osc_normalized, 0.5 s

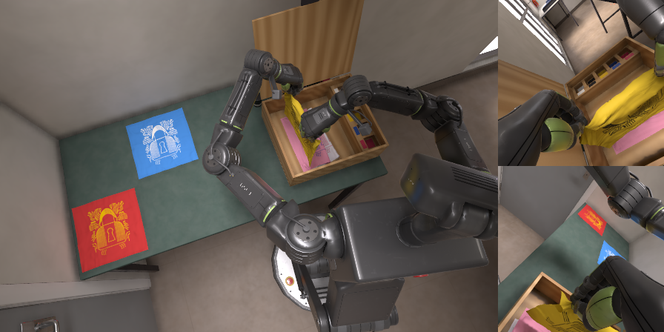R 366 116 266, 1 0 -100, -24 97 -1, 0, tips 15 39 122, 21 46 124, 4 44 124, -13 47 121, -28 49 109. L 542 160 257, 0 1 -100, -20 98 1, 0, tips 16 -61 117, 21 -65 124, 4 -56 123, -12 -60 122, -28 -62 109. Base. Camera -19 338 1194, 32 -1 -95, -13 -99 -3

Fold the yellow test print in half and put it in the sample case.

[0.026, -0.113, -0.252, -0.005, -0.001, -0.004, 1.00, 0.000, 0.000, 0.000, 0.000, 0.000, 0.000, 0.000, 0.000, 0.000, 0.000, 0.000, 0.000, 0.000, 0.000, 0.000, 0.024, -0.121, -0.254, -0.016, 0.001, 0.000, 1.00, 0.000, 0.000, 0.000, 0.000, 0.000, 0.000, 0.000, 0.000, 0.000, 0.000, 0.000, 0.000, 0.000, 0.000, 0.000, 0.000, 0.000, 0.000]
